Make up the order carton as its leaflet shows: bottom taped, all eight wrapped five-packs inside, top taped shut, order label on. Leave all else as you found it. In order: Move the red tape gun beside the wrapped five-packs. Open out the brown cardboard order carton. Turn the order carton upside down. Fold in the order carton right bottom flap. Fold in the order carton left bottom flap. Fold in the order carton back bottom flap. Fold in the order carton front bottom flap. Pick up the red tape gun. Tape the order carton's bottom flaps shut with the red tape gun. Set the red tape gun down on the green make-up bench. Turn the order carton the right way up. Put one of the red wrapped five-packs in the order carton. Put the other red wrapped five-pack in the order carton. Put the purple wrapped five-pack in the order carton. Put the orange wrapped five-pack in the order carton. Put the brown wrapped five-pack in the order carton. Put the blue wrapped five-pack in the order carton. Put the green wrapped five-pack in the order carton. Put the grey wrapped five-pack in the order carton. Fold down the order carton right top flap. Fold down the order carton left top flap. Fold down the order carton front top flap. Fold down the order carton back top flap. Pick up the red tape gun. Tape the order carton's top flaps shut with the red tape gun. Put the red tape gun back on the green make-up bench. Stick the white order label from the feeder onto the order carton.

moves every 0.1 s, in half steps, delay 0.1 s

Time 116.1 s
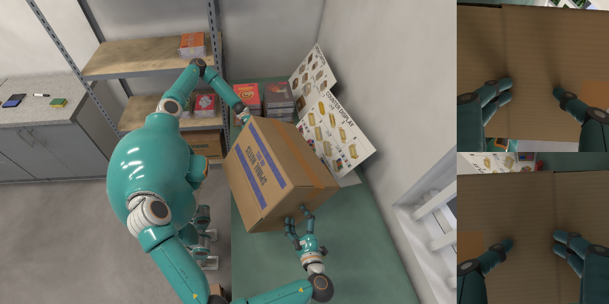C551 R539700331492520598448583479060t500461646i512538646m488538646e471689258 L512701424530501405554417516061t500539645i512462646m488461646e443658514

R486498509489502534500 L506496492489506536500
R486498509489502536500 L504496492489506536500
R486500511491502536500 L504500492489504536500i500498501
R486500511491502536500 L506500490489504536500i500498501
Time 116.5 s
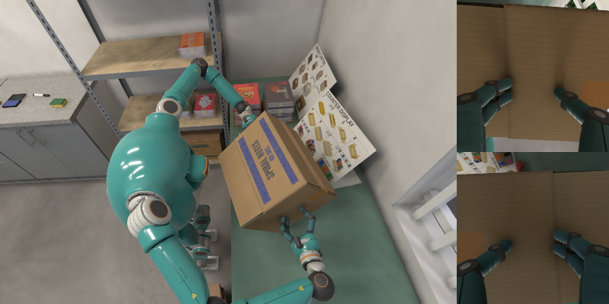C551 R537700331489525596427564475060t500461645i512538646m488538647e471685257 L512701425526501404574436520062t500541646i512462646m488462646e445657513

R486500509491502536500 L504500490489506536500t500503500
R486502509491502536500t500498501 L504500490489506536500i500498500
R486502511491502536500m500501500 L504500490489504536500
R486500509491502536500 L504500490491504536500t500502500m500499501
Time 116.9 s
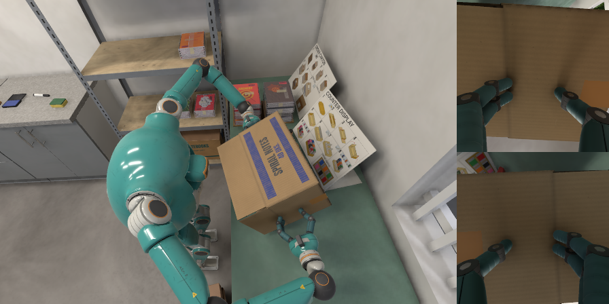C551 R535701330484528595412540473061t500460645i512538646m488537647e472682256 L513702425523501403589460521062t500541646i512462647m488462647e448658512

R486502509491502536500 L504500490491506536500
R486502509493502536500t500500501 L504500490491506536500m500498501
R484502511493502536500 L502502490491504538500t500501500i500501500
R484502511493502536500t500501500m500503500 L502500490491504538500i500501500
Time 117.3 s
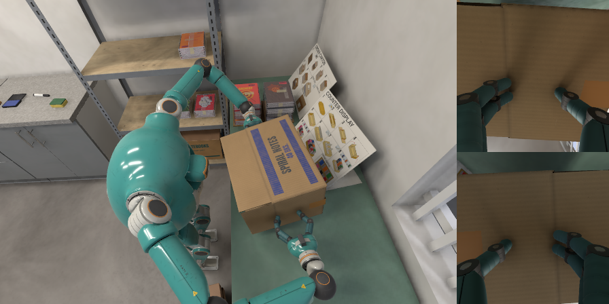C551 R533701330480529594404513475061t500460646i512538646m488537646e472680256 L514703425520500402597487520063t500541646i512460647m488462647e450658511

R484502509493500536500m500503501 L502500490491506536500m500498500
R484502509493500536500 L502502490493506536500t500501500m500498500
R484502509495502536500m500503501 L502502490493504538500
R484502509495502536500 L502500490493504538500m500497501
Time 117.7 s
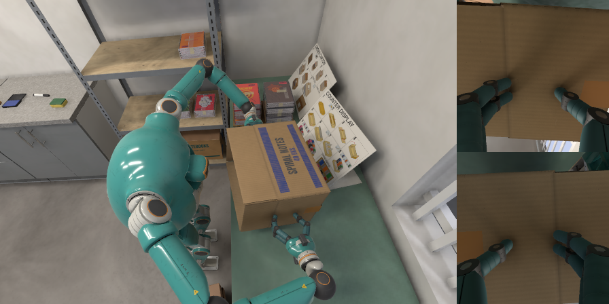C551 R530702330475528593404485478060t500461646i512538646m488538647e473679256 L514704426517500401597515517063t500541645i512460647m488462646e452658510

R482502509495502538500 L500500490493506538500t500500501
R484500511495502538500 L500500490493506536500
R484502509495502536500 L500500488495504536500t500499500i500502500
R482502509497502536500m500501500 L500500488495506538500
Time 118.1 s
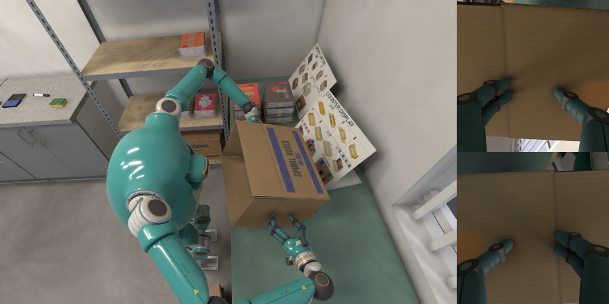C551 R527703329471524593411458483060t500461645i512538646m488539647e473678256 L514704426514500401590542513063t500541646i512460647m488462646e454657509

R480502509497502538500 L500500488493506538500m500497501
R482502509497500538500 L500502488493506538500
R482504511497500536500 L500502488495506538500m500497501
R482504511499502536500 L498502490495506538500t500499501i500503500
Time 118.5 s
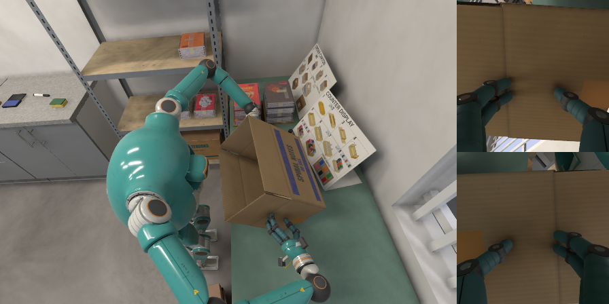C551 R524704329467519593426434487061t500460645i512538646m488538646e472678255 L514705425511500401575566508063t500541645i512460647m488461647e456657508

R482504509499502538500 L498504488495506538500
R482506509499502538500 L498504488495506538500
R482508509499502538500 L498506488495506538500i500503500
R482510509501502538500m500502501 L498508488495506536500t500498500i500503500
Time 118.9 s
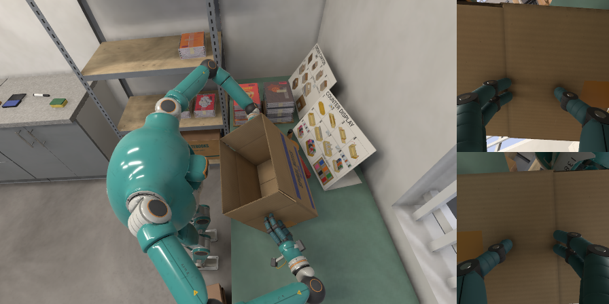C551 R520706329467511594450414492061t500460645i512538646m488538646e470679254 L514707426508500400551586504063t500541646i512460647m488462647e458657506

R480516509501502536500 L497514486495506536500m500496500
R480524511501502536500 L496522488497506538500i500503500
R482528511501502536500 L496528488497506536500i500504500
R484528509501502532500 L498528488497504532500
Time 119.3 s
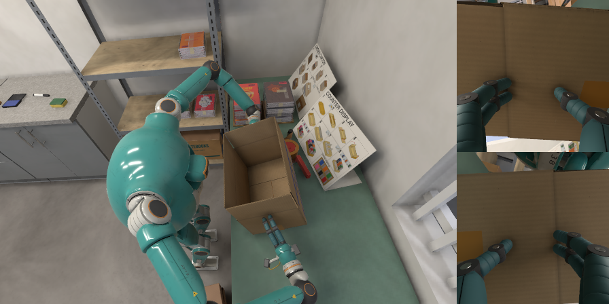C551 R517710328467504594472404494061t500460645i512538646m488538647e469681254 L513711426505500400529596502063t500541646i512460647m488461647e461658505

R486524509501500526500t500501500 L498524488497504526500
R488522510503500518500 L498522488497504518500t500497500m500498500
R492520510503500514500 L498520488497502514500m500499500
R494520510503500514500 L498520488497502514500t500496500m500502500
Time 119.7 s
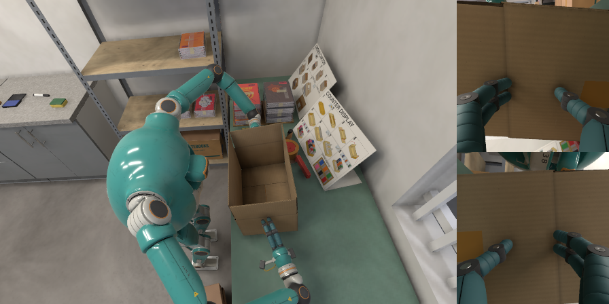C551 R515715328469499595488401495060t500461645i512538646m488538647e468684254 L513717425503500400512599501064t500541645i512461647m488460647e464661503

R492520510502500512500 L498518488496502512500t500493499i500506499m500505499
R492520510502500512500 L498518488498502512500t500489499i500508499m500508499
R494518510502500510500 L498516488498502510500t500490499
R496514510502500506500t500499501m500499500 L498514488498502508500t500492500i500507500m500506500
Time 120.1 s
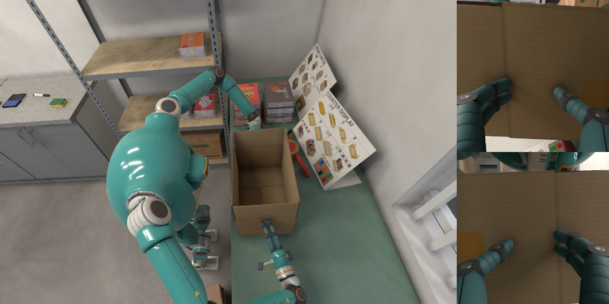C551 R513720328470496595498400495060t500462645i512538646m488540647e467687254 L513721425503500400502600500060t500538645i512461646m488461646e466664502

R496506512502500502500t500498501 L498508490t500497500i500505500m500504500
Rm500497500 L498506490498502502500t500500501i500504499m500503500
Rt500495501m500496500 Lt500502500i500504499m500503500
Rm500495500 Lt500503501m500503500
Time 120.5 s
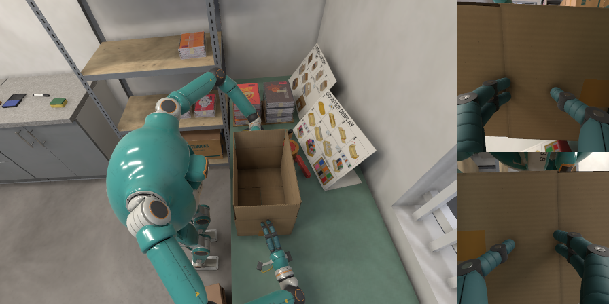C551 R513721328471496595500400495059t500464645i512538646m488542647e467688254 L513722425502500400500600500059t500535645i512459647m488459646e466665501

Rt500493502 Lt500504501i500504500m500503500
R498502506t500483501i500509500m500504500 L498502492t500512502i500496501m500495501
R498502500t500472500i500517500m500514500 L496502498t500537499i500471498m500471498
R499496480t500460497i500524500m500526499 L496480508506502492500t500560487i500454492m500450489
R500486452t500459493i500527500m500532498 L499442520517504475500t500557481i500444482m500446483
R500480436t500483499i500521500m500522499 L503418530531506463500t500536481i500461482m500463483
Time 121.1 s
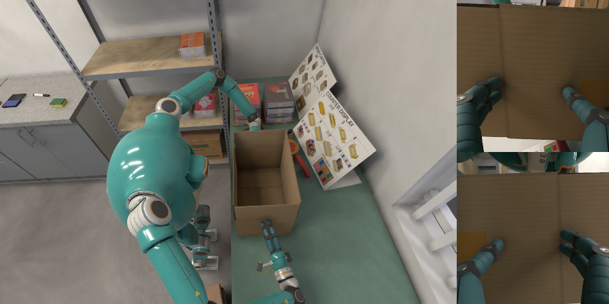C551 R513720325470495595500400495107t500433645i512557647m488558647e466687253 L512719426501503400505600503126t500577641i512427645m488425644e463659503

R500482440t500498501i500513499 L505416534538506457500m500481488
R502486456t500505503 L511424538540508450500t500507494
R501492470t500504502m500499501 L516438541542508450500
R501496480m500499500 L522446541542508450500e456444506
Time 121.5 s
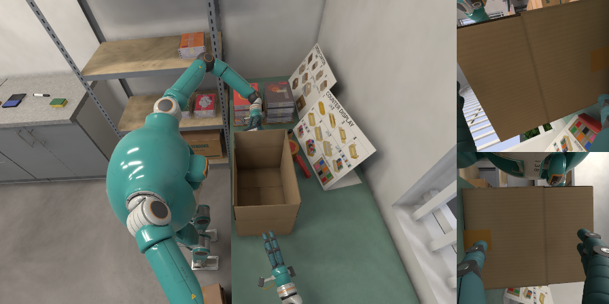C551 R513717314470495595500400494126t500423645i512574646m488575646e465685252 L514703434502531405538587529126t500601627i512398629m488398629e452643508

R499496480m500499500 L523448539542508450500t500501499
R499496484 L527454531542514452500
R500498490 L533464525544520458500
R502498496 L543470516545526462500
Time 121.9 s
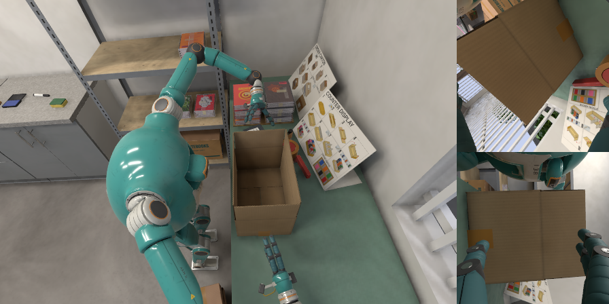C551 R513716310470495595500400494126t500425646i512574646m488574647e464684252 L519694442510555417565560547126t500602626i512398629m488398629e446636508

L548474510547532466500
L548478506547534470500
L548478504547534470500
L550480502547532468500e538462457
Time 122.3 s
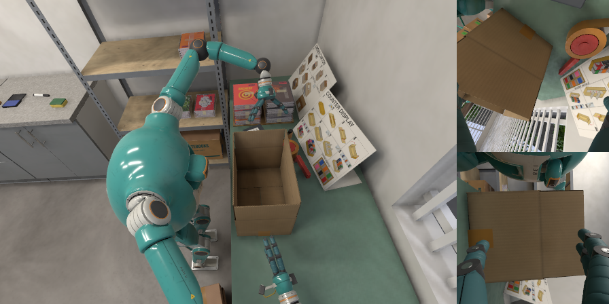C551 R513716309470495595500400494126t500425646i512574646m488574647e464684252 L530688445510580441589520541126t500602626i512398629m488398629e455627500

L550482502547532468500e534458453
L550488504547536474500e538468451
L550490504547538482500
L552498504548542490500
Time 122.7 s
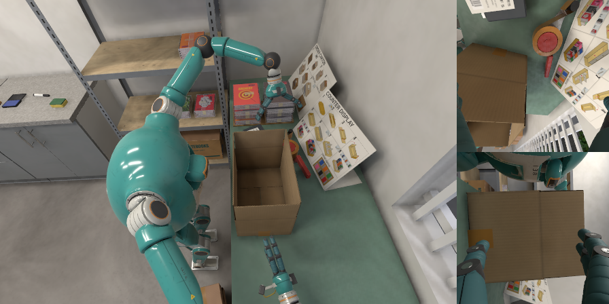C551 R513716309470495595500400494126t500425646i512574646m488574647e464684252 L540685447516592464597491521126t500602626i512398629m488398629e461621492

L552502502550544494500
L550504502550542498500
L550504502550542498500
L550506502548544498500
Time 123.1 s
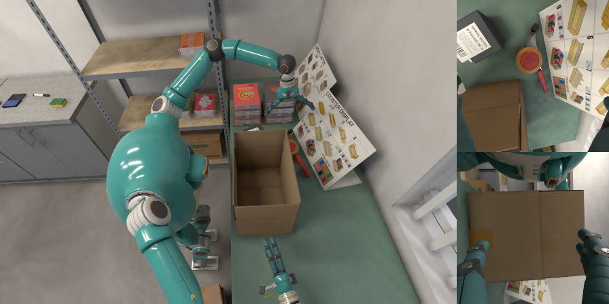C551 R513716309470495595500400494126t500425646i512574646m488574647e464684252 L553685449513599499597487479126t500602626i512398629m488398629e476619472

L548506504548542498500
L540506505540534499500
L528504501528524499500
L516502501516514499500
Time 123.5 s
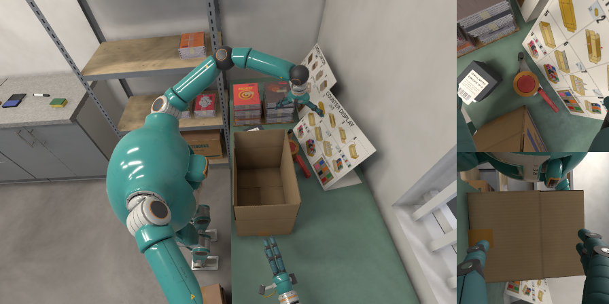C551 R513716309470495595500400494126t500425646i512574646m488574647e464684252 L562686450517595526586498450126t500602626i512398629m488398629e483621460

hold
hold
hold
hold
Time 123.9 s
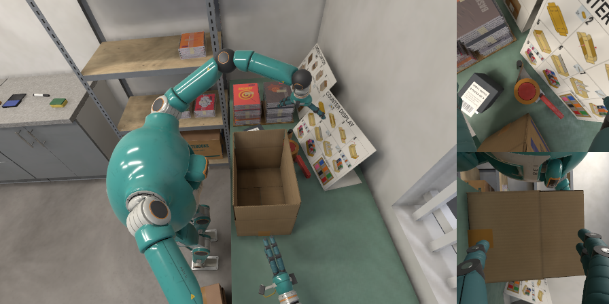C551 R513716309470495595500400494126t500425646i512574646m488574647e464684252 L564686450518594529584501446126t500602626i512398629m488398629e484621459

hold
R498500502504500498500
R496500506508500494500
R496498508510502490500
R494496508511502486500
R492496508515502481500e488522498
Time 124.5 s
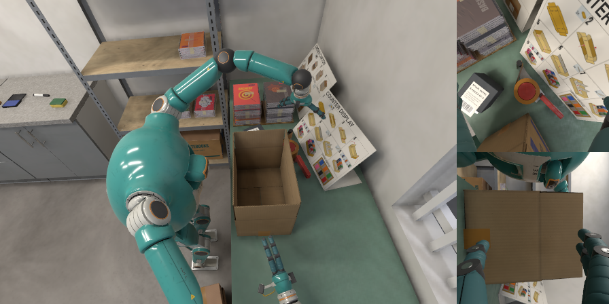C551 R513715311470491595495401490126t500425646i512574646m488574647e464685252 L564686450518594529584500446126t500602626i512398629m488398629e484621459

R492494510517504479500e484530499
R490492510519506475500e480530497
R490488510523508471500e478528497 Le498492496
R488490506525510469500e476532499
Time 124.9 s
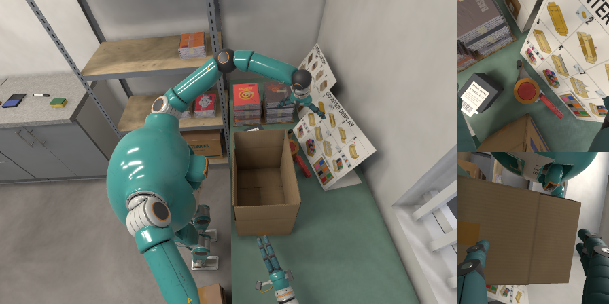C551 R511714313471484594479405478126t500425646i512574646m488574647e461691251 L564686450518594529584500446126t500602626i512398629m488398629e484621460

R486488503527514465500e470534499
R486484499527516461500e464534497
R484484495527520461500e460538497
R484480489529524459500e454538498
